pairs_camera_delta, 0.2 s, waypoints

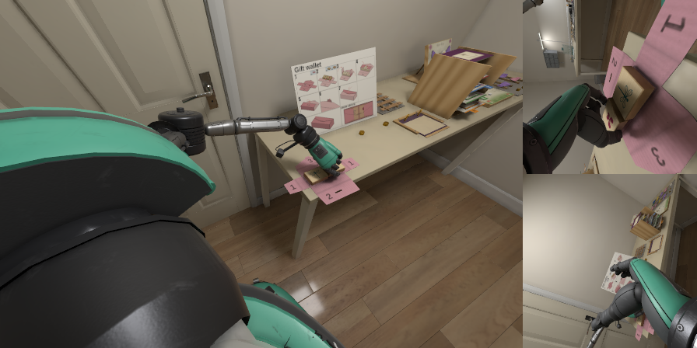R 425 -31 113, -73 -59 35, 67 -52 54, 96, tips 15 -12 123, 21 106 124, 4 106 125, -13 107 122, -28 104 102. L 262 -26 645, 63 24 73, -39 -72 57, 32, tips 15 -15 124, 15 -78 126, 6 -45 63, -10 -43 56, -22 -42 51. Base. Head 45 45. Camera 515, -7 -65 -75

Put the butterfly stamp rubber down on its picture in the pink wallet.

R: position x=+0 y=+0 z=+0 | L: position x=+1 y=+3 z=+4 grip=-15 thumb thumb_x=+0 thumb_y=-15 thumb_z=-2 index index_x=+2 index_y=+15 index_z=-2 middle middle_x=+0 middle_y=+1 middle_z=+0 ring ring_x=+0 ring_y=+0 ring_z=+0 little little_x=+0 little_y=+0 little_z=+0 | base forward=+0 left=+0 turn_left=+0.0 | head pan=-0.1 tilt=+0.0
